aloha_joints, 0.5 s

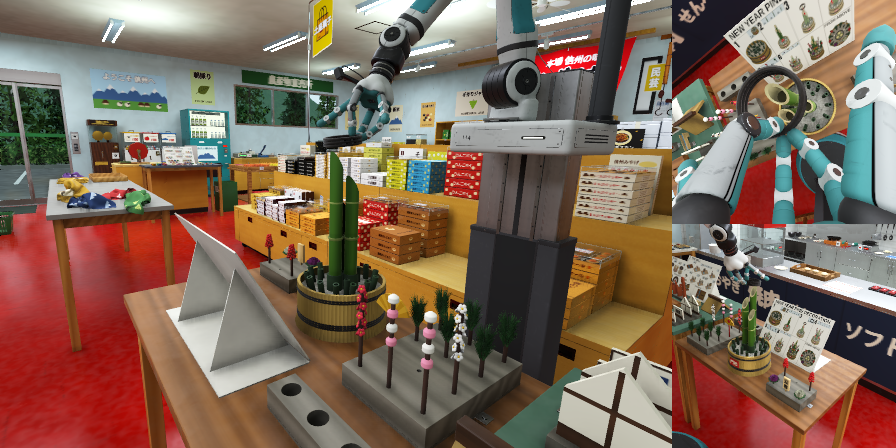R joints 23 1 137 43 20 113, 503 -123 1212, 49 4 -87, -86 -8 -50, 8, tips 0 -14 147, 107 -35 135, 7 9 147, -7 9 147, -110 -36 132. Torso joints 887. Base. Camera 1084 579 1190, -58 -78 -22, -80 59 2
[0.402, 0.022, 2.391, 0.755, 0.351, 1.979, 0.05, 0.000, -0.014, 0.147, 0.107, -0.035, 0.135, 0.007, 0.009, 0.147, -0.007, 0.009, 0.147, -0.110, -0.036, 0.132, 0.887, 0.000, 0.000, 0.000]

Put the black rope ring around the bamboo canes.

[0.410, 0.039, 2.415, 0.919, 0.317, 1.806, 0.03, 0.000, -0.012, 0.146, 0.112, -0.036, 0.129, 0.006, 0.007, 0.147, -0.006, 0.008, 0.146, -0.110, -0.036, 0.132, 0.887, 0.000, 0.000, 0.000]
